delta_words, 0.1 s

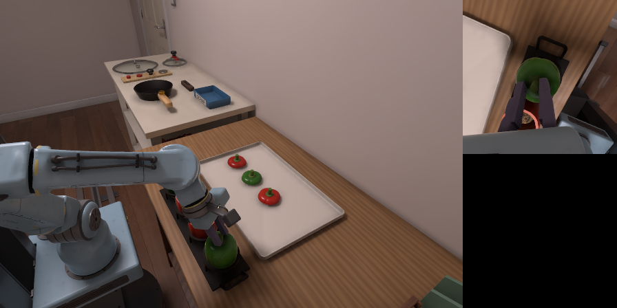R -32 480 337, 38 90 -19, -44 0 -90, 20. Camera 587, 0 59 81, 100 0 0

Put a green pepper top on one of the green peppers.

R right 0 tipaway 0 open 2
